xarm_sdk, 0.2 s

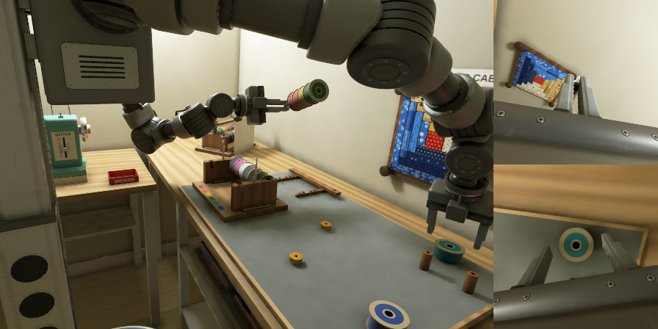R 669 -516 877, 33 9 -94, 27 -96 1, 76. L 580 -10 1091, 97 -25 0, 8 33 94, 9. Base. Camera -32 -771 1206, 51 80 -31, 85 -52 4
right.set_servo_cartesian([668.6, -515.6, 876.8, 179.7, -20.0, 16.0])
right.set_gripper_position(586)
left.set_servo_cartesian([579.7, -9.6, 1091.0, 90.1, 19.7, 75.7])
left.set_gripper_position(66)
base.move(0.0, 0.0, 0.0)

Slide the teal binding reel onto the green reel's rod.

right.set_servo_cartesian([668.8, -515.2, 876.3, 179.7, -20.0, 16.0])
left.set_servo_cartesian([579.9, -9.5, 1091.1, 90.1, 20.0, 75.7])
left.set_gripper_position(3)
